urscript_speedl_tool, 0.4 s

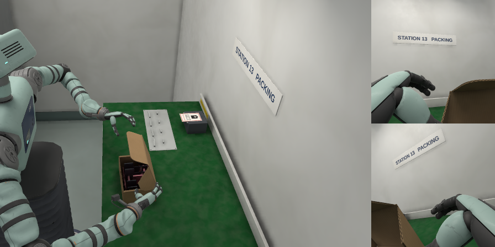R -46 961 856, -8 31 95, 95 -27 17, 69, tips 13 -2 104, 18 80 106, 4 80 105. L -174 913 1153, 59 50 -64, -80 49 -35, 69, tips 13 2 105, 18 -80 105, 3 -80 105. Base. Camera 1123, 6 59 80, 99 -11 0

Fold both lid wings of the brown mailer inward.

speedl(in_tool([0.011, 0.027, 0.026, 0.08, 0.00, -0.06]), a=5) # right
rq_move(37) # right
set_thumb([0.000, 0.000, 0.000]) # right
set_index([0.000, 0.000, 0.000]) # right
set_middle([0.000, 0.000, 0.000]) # right
speedl(in_tool([-0.094, -0.016, 0.025, -0.31, 0.53, -0.26]), a=5) # left
rq_move(37) # left
set_thumb([0.000, 0.000, 0.000]) # left
set_index([0.000, 0.000, 0.000]) # left
set_middle([0.000, 0.000, 0.000]) # left
set_base([0.000, 0.000, 0.000])
